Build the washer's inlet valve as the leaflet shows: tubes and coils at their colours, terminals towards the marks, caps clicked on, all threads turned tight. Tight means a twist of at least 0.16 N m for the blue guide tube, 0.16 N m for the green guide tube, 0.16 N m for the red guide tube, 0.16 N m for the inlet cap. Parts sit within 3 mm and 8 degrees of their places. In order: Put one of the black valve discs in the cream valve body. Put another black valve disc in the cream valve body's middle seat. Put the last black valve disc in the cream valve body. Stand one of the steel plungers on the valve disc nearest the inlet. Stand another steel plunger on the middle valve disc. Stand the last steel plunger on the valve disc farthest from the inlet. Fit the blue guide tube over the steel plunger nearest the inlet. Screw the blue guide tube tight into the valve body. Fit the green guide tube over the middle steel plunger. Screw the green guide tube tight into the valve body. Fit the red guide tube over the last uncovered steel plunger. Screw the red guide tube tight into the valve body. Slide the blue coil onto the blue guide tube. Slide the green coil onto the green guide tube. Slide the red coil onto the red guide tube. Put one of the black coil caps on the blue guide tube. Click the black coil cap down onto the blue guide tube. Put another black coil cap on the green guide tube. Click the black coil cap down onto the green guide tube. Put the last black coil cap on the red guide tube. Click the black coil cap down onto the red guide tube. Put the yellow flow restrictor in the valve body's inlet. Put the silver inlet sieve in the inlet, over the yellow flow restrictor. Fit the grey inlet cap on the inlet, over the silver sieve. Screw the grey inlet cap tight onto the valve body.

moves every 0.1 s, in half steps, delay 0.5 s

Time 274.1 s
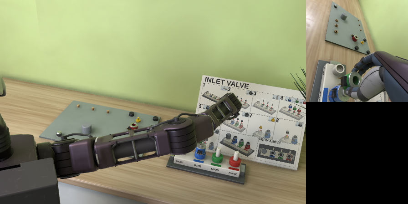C531 R547686510500600500434499575028t513518604i521558605m505559605r492535547l482535543e521640445

hold
B498498500
B491489500
B482477500
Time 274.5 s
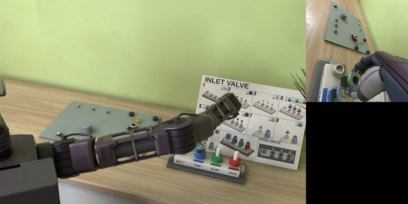C531 R547686510500600500434500575028t513518604i521558605m505559605r492535547l482535543e521640445

B475467500
B474466500
B478472500
B488485500
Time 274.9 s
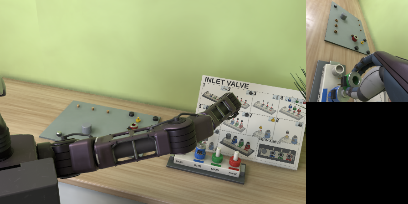C531 R547686510500600500434500575028t513518604i520558605m506559605r492536547l482535542e521640445

hold
hold
hold
hold
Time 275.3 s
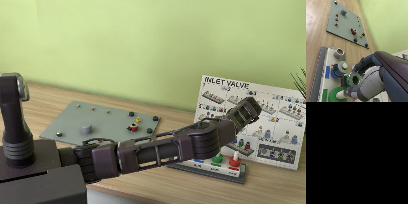C531 R565687505499600500434499575028t513518604i520558605m506559605r492536547l482535542e536640441

hold
hold
hold
hold
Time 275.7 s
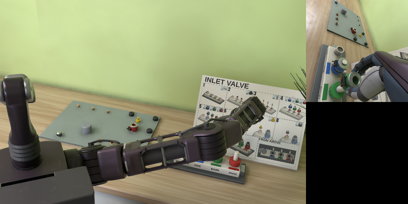C531 R565686505500600500434500575028t513518604i520558605m506559605r492536547l482535542e540639439

hold
hold
R498504499502500497500
R498506499503502492500
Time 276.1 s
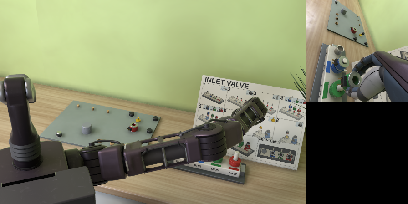C531 R566686505499600500434499575028t513518604i520558605m506559605r492536547l482535542e540640439

R498508496503502492500
R498508496503502492500
R498508499
R498506503
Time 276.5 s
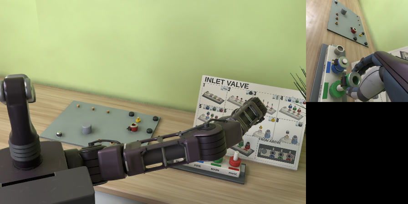C531 R566686505500600500434499575028t513518604i520558605m506559605r492536547l482535542e540640439

R496504505
R496504505
R496508502
R497514498
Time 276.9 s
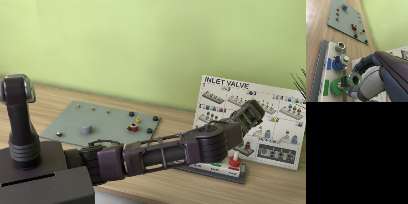C531 R567688504505600503435501576028t513518604i520558605m506559605r492536547l482535542e540639436

R497522498
R497526500
R497528500
R497522500
